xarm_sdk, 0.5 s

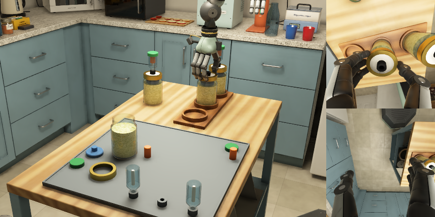R 491 -323 333, 0 0 -100, 0 100 0, 126, tips 0 -75 145, 23 74 147, 0 74 147, -23 74 147. L 614 107 143, -1 2 -100, -40 -92 -1, 68, tips 0 46 145, 23 -32 147, 0 -40 146, -23 -33 147. Base. Camera 313 1489 615, 30 -87 -40, -94 -33 1
right.set_servo_cartesian([491.2, -323.0, 332.5, 179.9, -0.1, 180.0])
right.set_gripper_position(850)
right.move_thumb(0.0, -75.3, 145.1)
right.move_index(23.0, 73.6, 146.7)
right.move_middle(0.0, 73.6, 146.7)
right.move_ring(-23.0, 73.6, 146.7)
left.set_servo_cartesian([614.5, 106.7, 142.9, -179.2, 0.9, -23.6])
left.set_gripper_position(459)
left.move_thumb(0.0, 46.3, 144.9)
left.move_index(23.0, -32.3, 146.7)
left.move_middle(0.0, -39.5, 146.4)
left.move_ring(-23.0, -33.3, 146.6)
base.move(0.0, 0.0, 0.0)

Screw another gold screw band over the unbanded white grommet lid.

right.set_servo_cartesian([491.7, -323.1, 332.2, 180.0, -0.1, 180.0])
left.set_servo_cartesian([614.7, 106.1, 141.1, -179.2, 1.1, -37.7])
left.set_gripper_position(498)
left.move_thumb(0.0, 50.3, 144.8)
left.move_index(23.0, -35.8, 146.7)
left.move_middle(0.0, -42.7, 146.5)
left.move_ring(-23.0, -36.5, 146.8)
